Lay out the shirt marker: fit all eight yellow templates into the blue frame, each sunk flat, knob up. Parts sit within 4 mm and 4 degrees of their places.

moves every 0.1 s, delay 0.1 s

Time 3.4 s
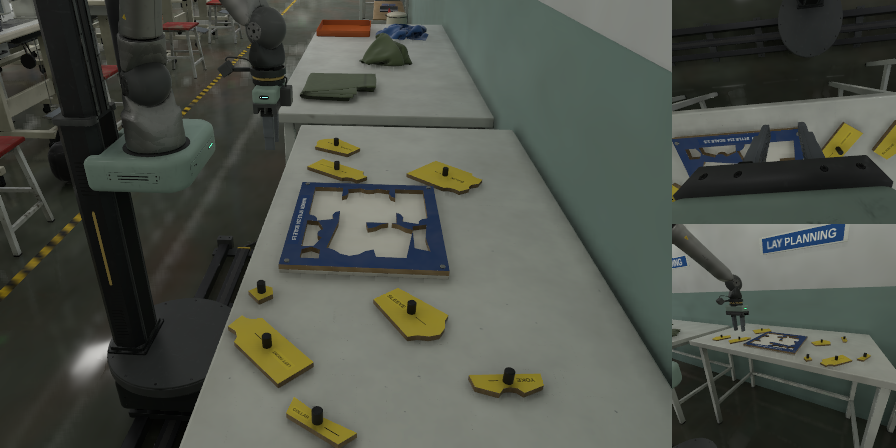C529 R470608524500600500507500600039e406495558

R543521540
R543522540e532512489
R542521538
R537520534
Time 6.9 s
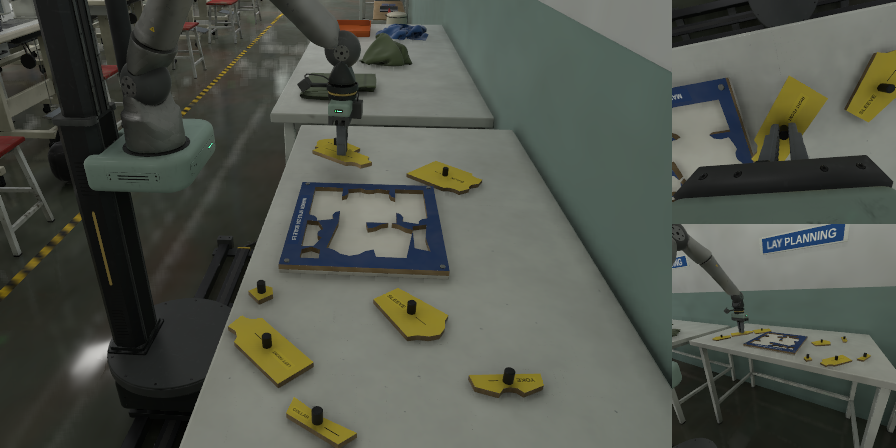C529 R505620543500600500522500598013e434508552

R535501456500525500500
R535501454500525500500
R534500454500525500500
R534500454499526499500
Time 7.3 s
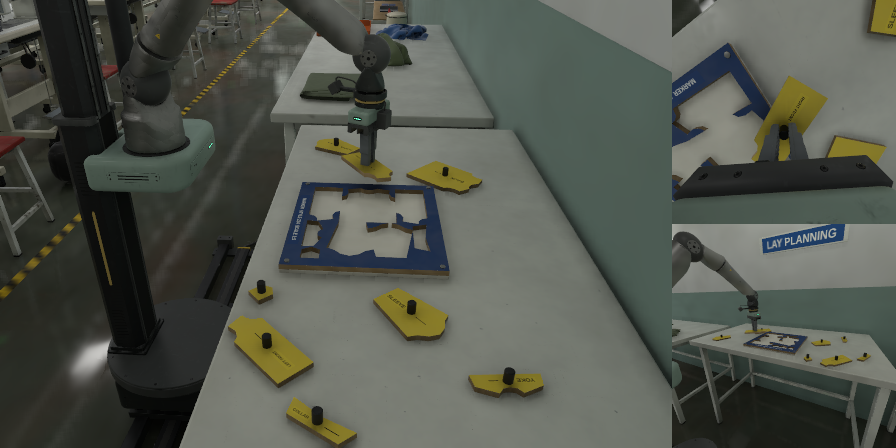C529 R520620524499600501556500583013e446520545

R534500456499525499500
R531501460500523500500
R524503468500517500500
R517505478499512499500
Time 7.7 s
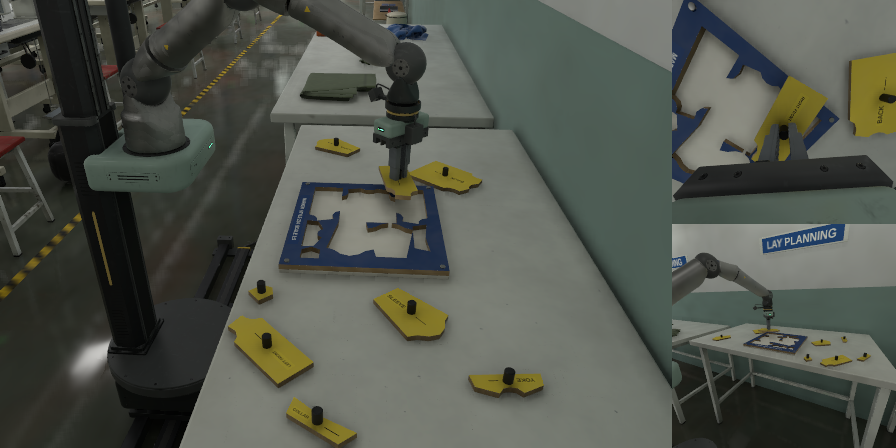C529 R534620505499600501582500557013e456535539

R509507489499506499500
R503511497
R501511500
R500509500500500500500
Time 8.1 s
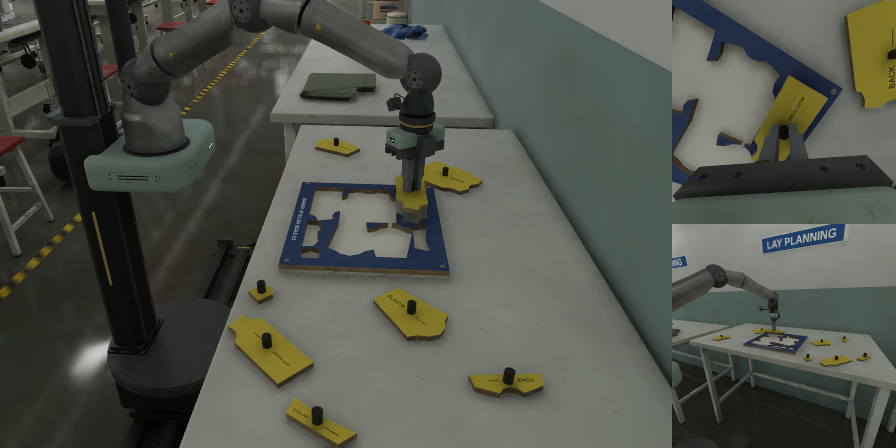C529 R538624501500600500586500550013e459540537

R500506500
R500503500
hold
hold
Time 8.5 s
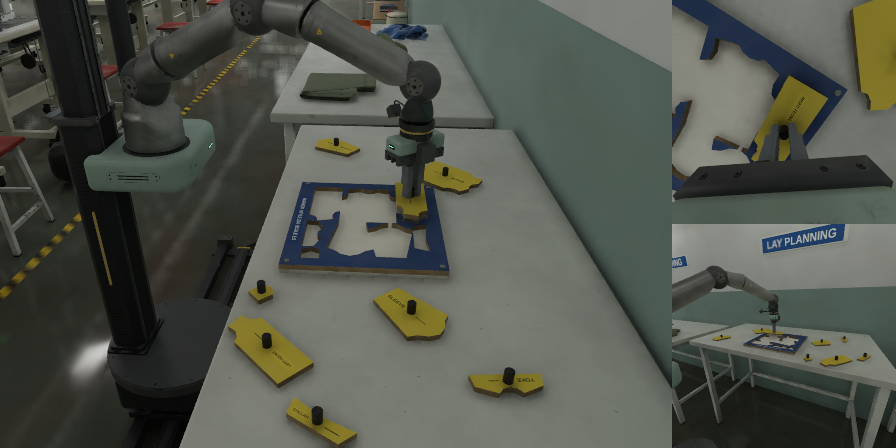C529 R538626501500600500586500550013e459541537

R500500500
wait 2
R500501500
R500503500
R500504500500501500500
R500505500
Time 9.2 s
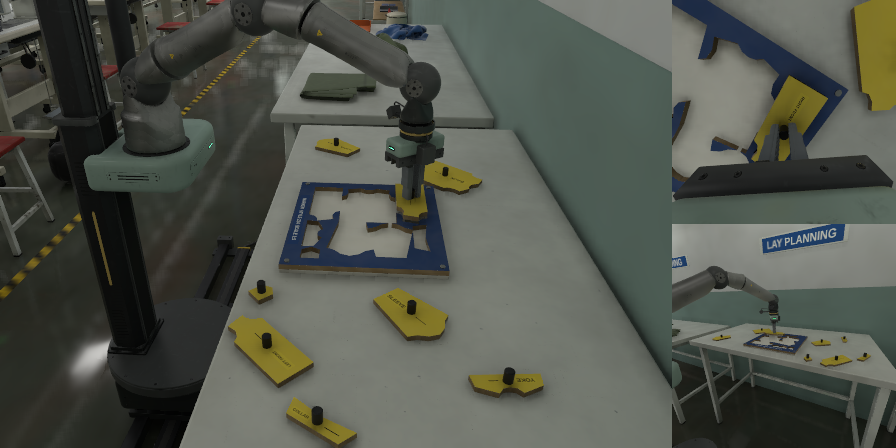C529 R538627501500600500586500550013e459541537

R500505500
R500505500
R500505500
R500505500
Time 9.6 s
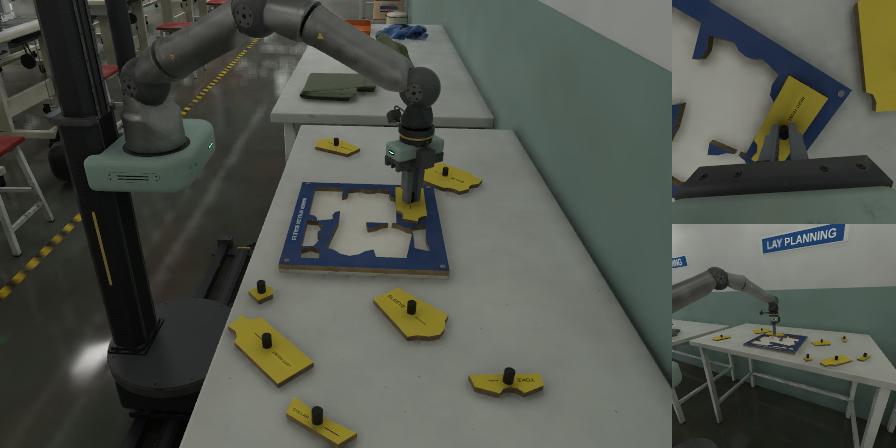C529 R538629501500600500587500550013e460542537

R500504500
hold
hold
R500501500500500500526
hold
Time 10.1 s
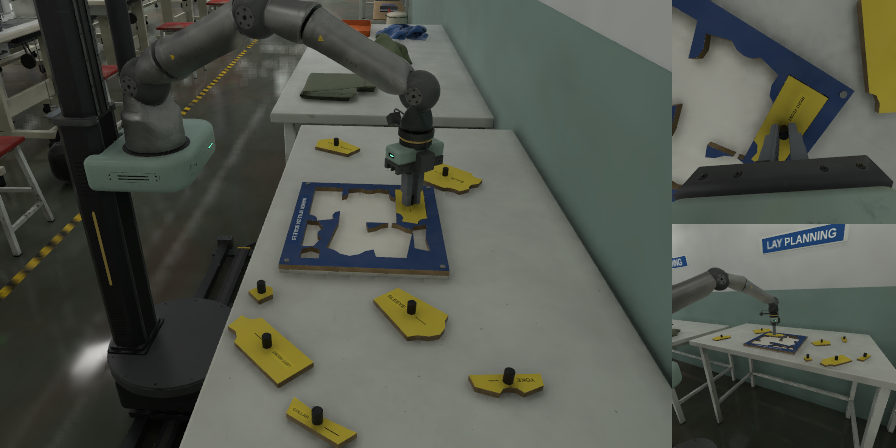C529 R538630501500600500587500550013e460542537

hold
hold
R500498500
R500494500e497498497
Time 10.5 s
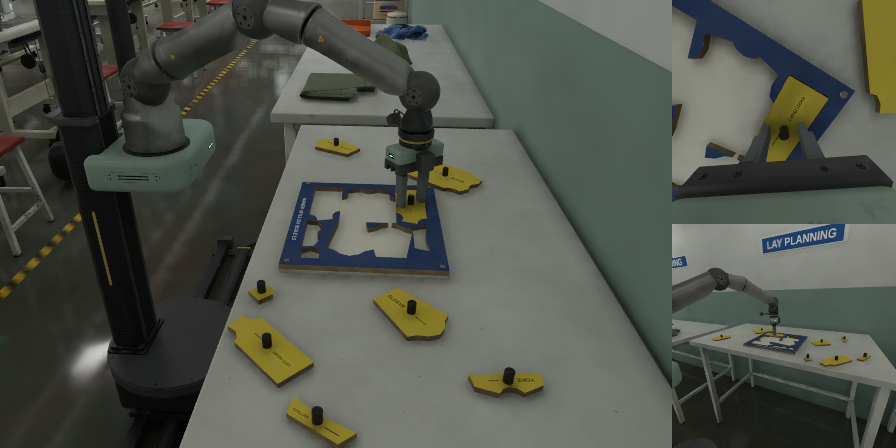C529 R538630501500600500587500550039e460542537

R501488501
R501483502
R506482510
R513486520
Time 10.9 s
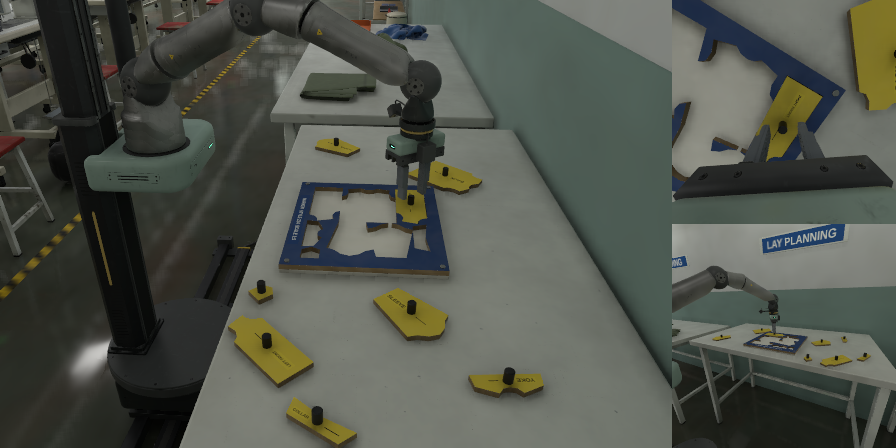C529 R539624503500600500587500550039e459540537

R521492533
R528497544
R532500551
R533503552
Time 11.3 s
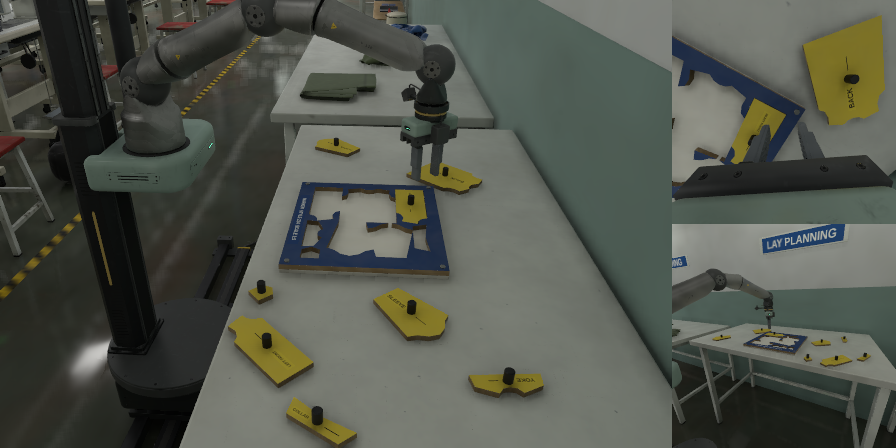C529 R550622521500600500587500550039e465544546

R530504549
R527505543
R520505531
R511506518
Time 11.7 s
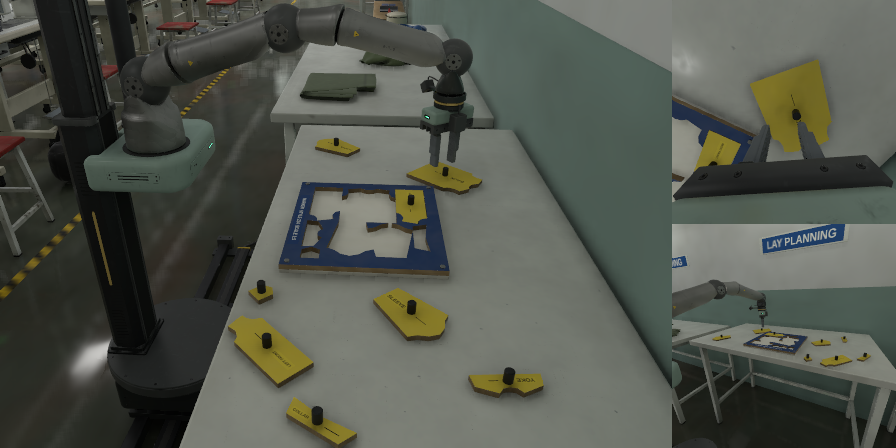C529 R561624540500600500587500550039e473556556

R505504507
hold
R500501500
hold
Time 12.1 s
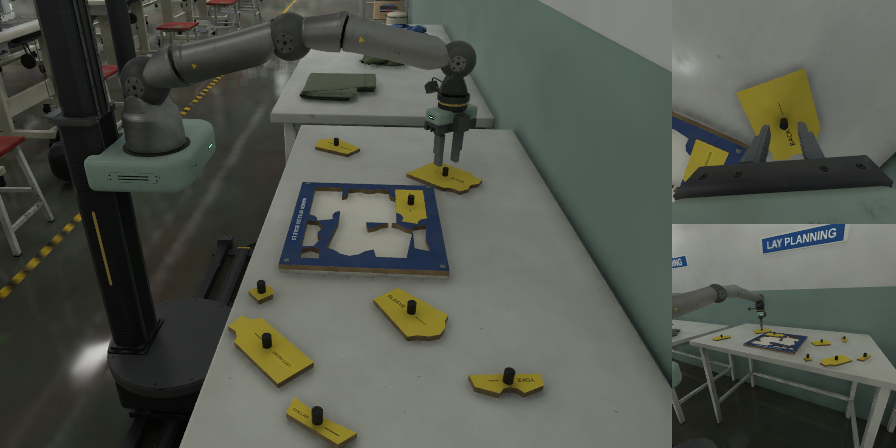C529 R563625542500600500587500550039e474557557

R500500500
hold
hold
R500504500
R501508499
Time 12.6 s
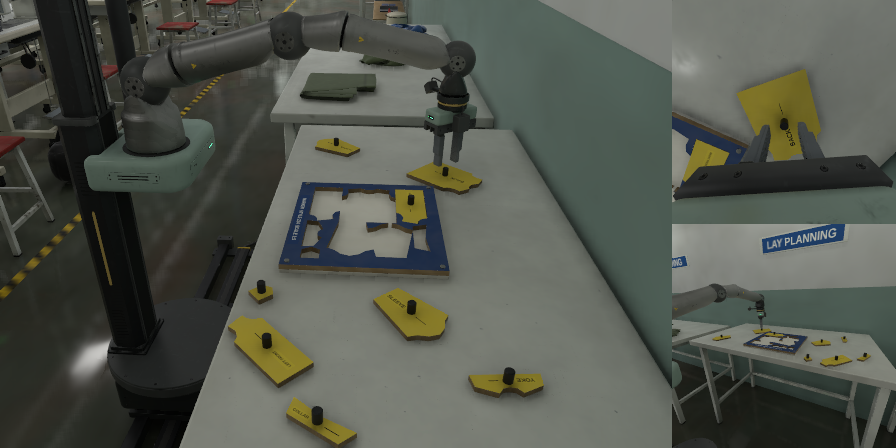C529 R563626542500600500587500550039e474557557

R501511499
R500512500
R499511500
R500508500
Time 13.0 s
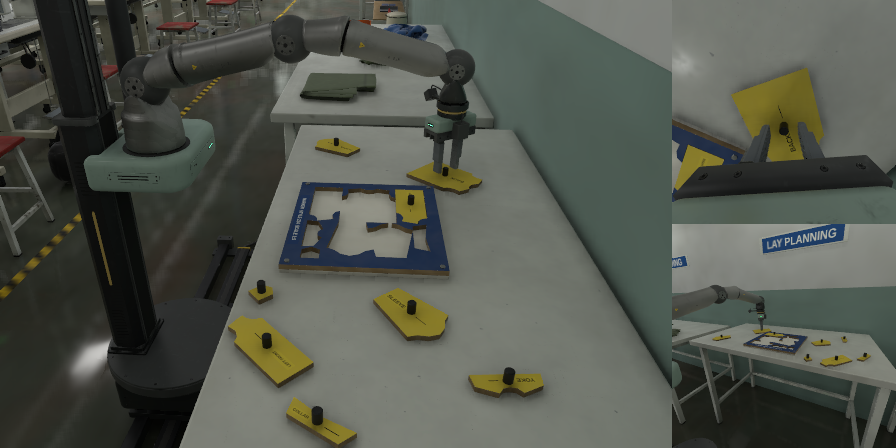C529 R563630541500600500587500550039e474559557

R500505500
R500503500
R500502500
R500501500500500500461
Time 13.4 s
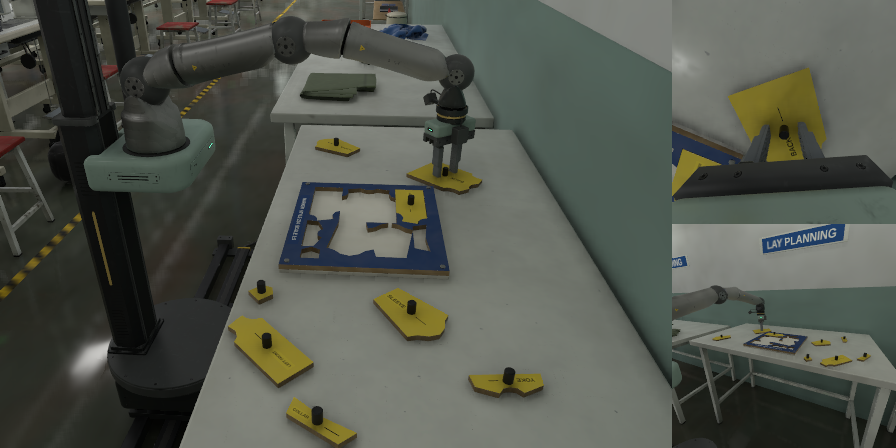C529 R563632541500600500587500550039e475560557

hold
hold
hold
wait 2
R500493500
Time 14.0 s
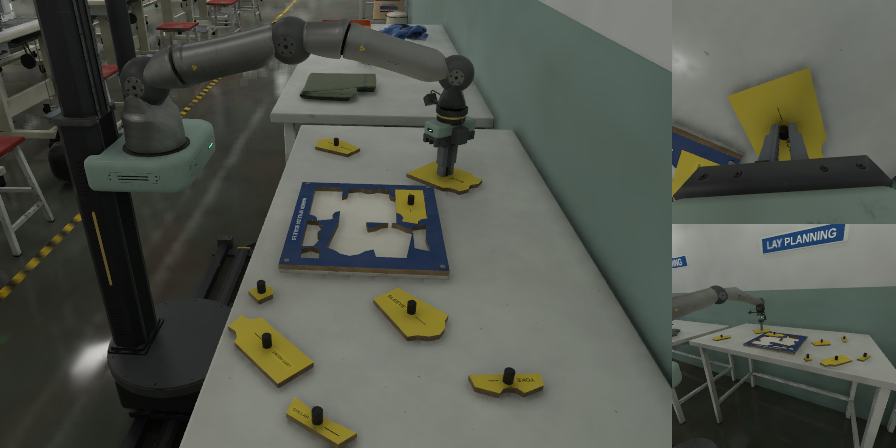C529 R563632541500600500587500550013e475560557

R500486500
R499478499500498500500
R498475497500496500500
R491477492500488500500
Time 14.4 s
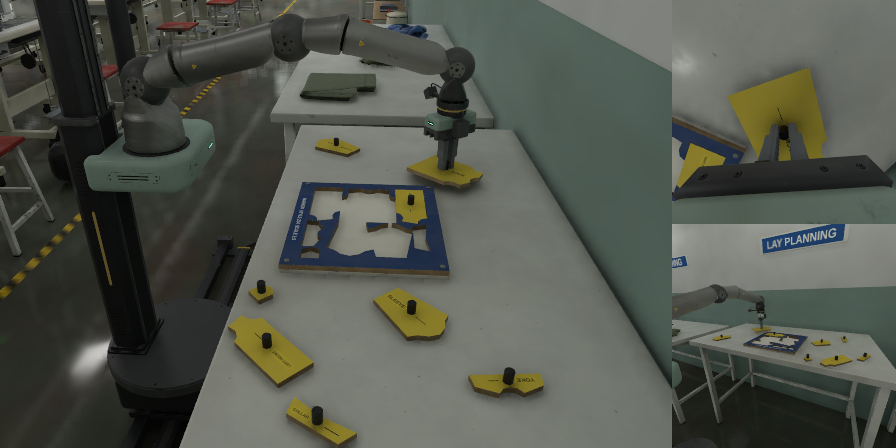C529 R562625541500600500586500552013e474556557

R484483487500478500500
R477490481500469500500
R472497476500461500500
R469500473500457500500
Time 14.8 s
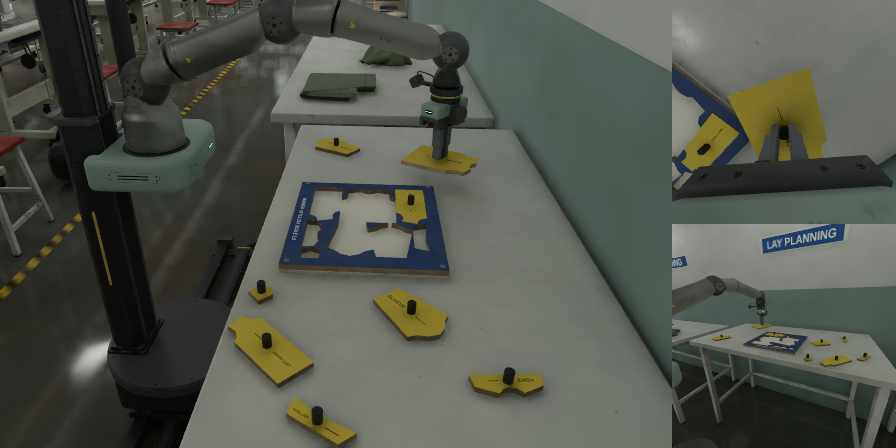C529 R555619534500600500561500580013e466543551

R469499473500457500500e476476474
R469499474500457501500
R469499473500456500500
R469500473500456500500
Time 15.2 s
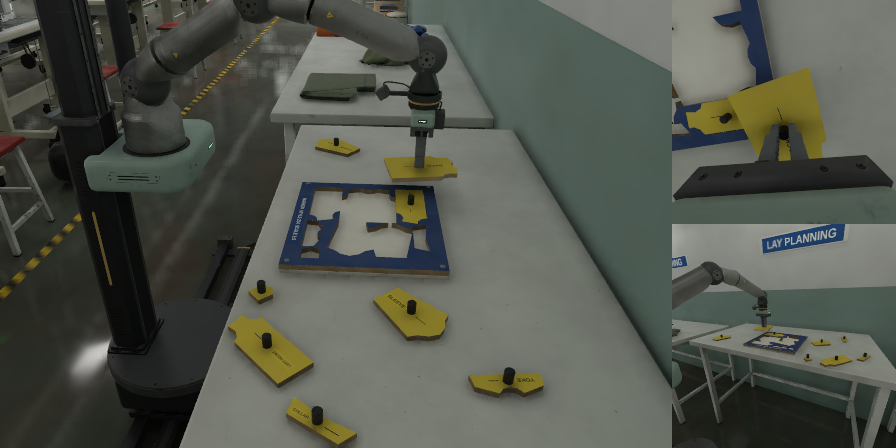C529 R541619522500600500499500600013e455533540

R468500473500457500500
R469500474500457501500
R469499474500456501500
R470500474500458500500
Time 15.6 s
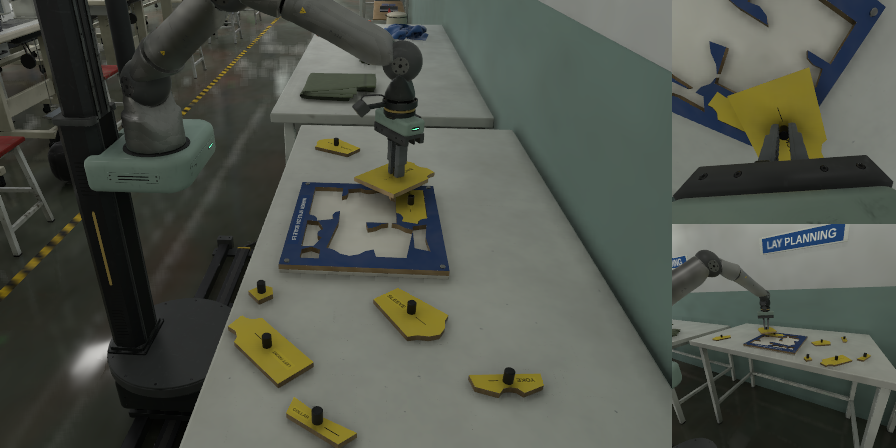C529 R527619510500600500437500578013e444528530

R472500475500461500500
R479502481500469500500
R486505488500479500500
R492508494500489500500
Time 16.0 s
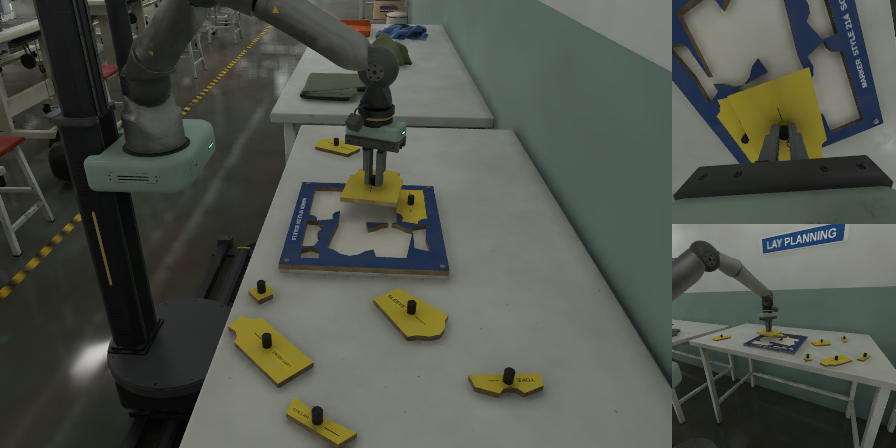C529 R517620501500600500407500536013e436526524

R497510498
R500511500
R500510500500500500500
R500506500
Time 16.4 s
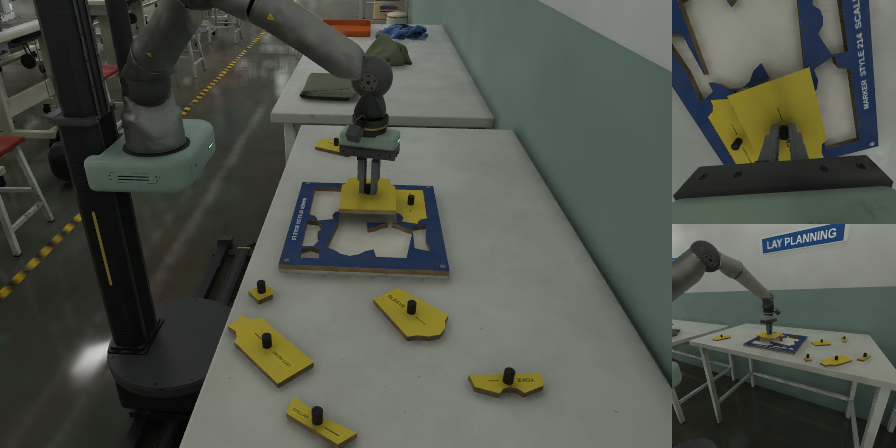C529 R515625500500600500405500530013e437527522

R500503500
hold
hold
hold
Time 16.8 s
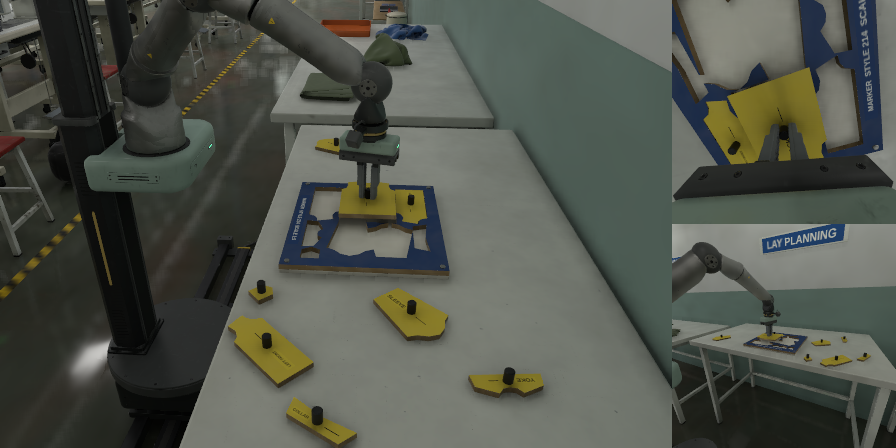C529 R515626500500600500405500530013e437528522

R501500500
R501502499
R501503499
R500504499
R500505500
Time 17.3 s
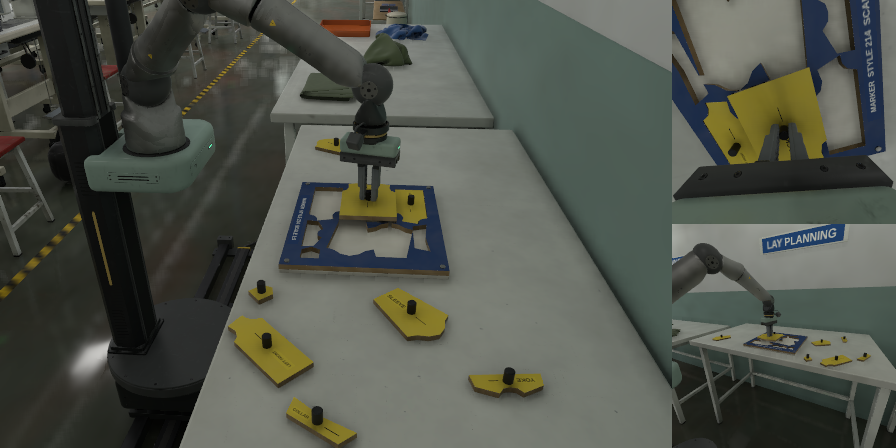C529 R516627500500600500405500530013e438528522

R500505500
R500505500
R500506500
R500505500
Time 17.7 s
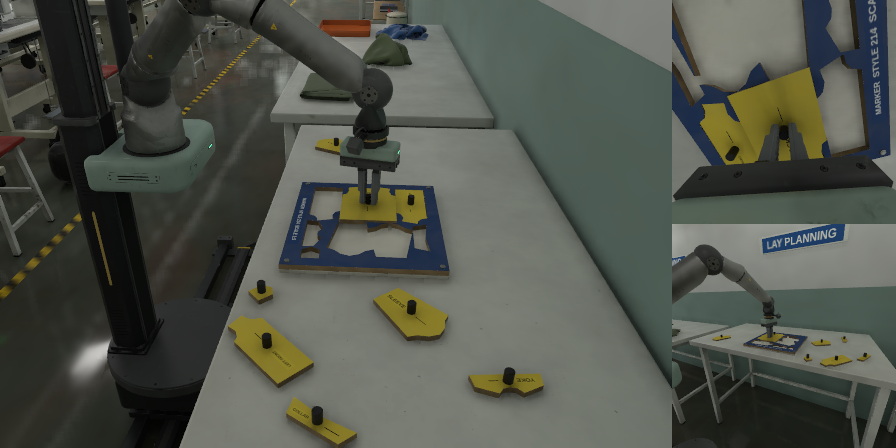C529 R516630500500600500405500530013e438530521

hold
hold
R500501500500500500526
hold
hold
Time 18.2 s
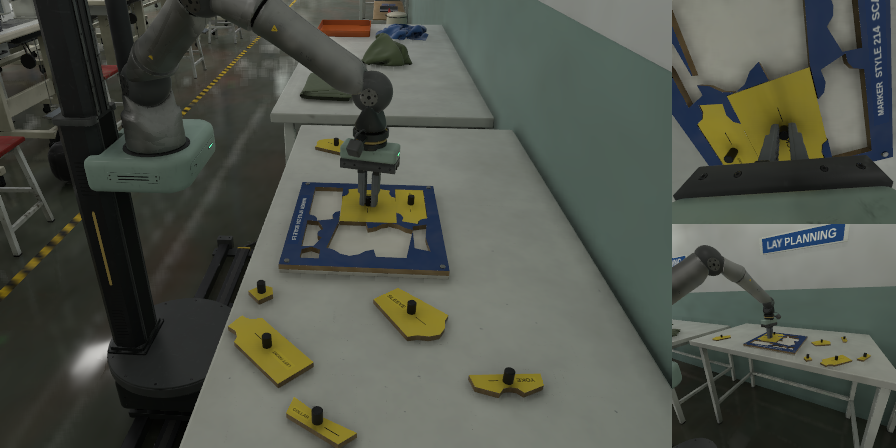C529 R516630500500600500405500530038e439530521

hold
R500497500
R500493500
R499488501e495496499
